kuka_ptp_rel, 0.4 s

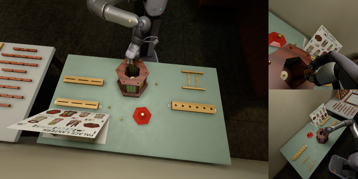R joints 107 58 82 111 -117 -98 94, 515 -227 276, 1 -2 -100, 71 -70 2, 8, tips 13 28 105, 20 49 105, 5 50 106, -9 36 47. Torso joints 767. Base. Camera 902 -283 865, -35 6 -93, 15 99 1

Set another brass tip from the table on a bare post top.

PTP_REL {A1 -4.28, A2 -6.55, A3 -0.87, A4 -3.83, A5 -3.31, A6 10.15, A7 -6.12}
GRIP(0.0)
SET_thumb({thumb_x 0.8, thumb_y 1.3, thumb_z -0.1})
